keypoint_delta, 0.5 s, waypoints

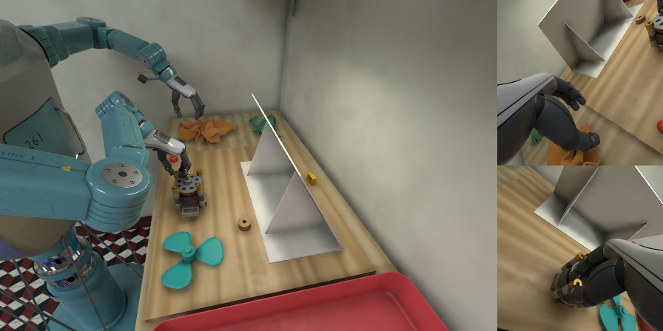R -208 431 552, 0 100 0, 100 0 -6, 8, tips 15 35 124, 24 55 125, 6 60 125. L -221 380 827, 0 100 0, -98 0 20, 53, tips 15 -13 124, 24 -80 125, 6 -81 125. Base. Camera 547, 0 60 80, 100 -1 0

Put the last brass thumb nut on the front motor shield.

R501501500493500489503500507t500497500i500503500m500503500 L500500500505500499496500501t500500500i500500500m500501500 B500500500
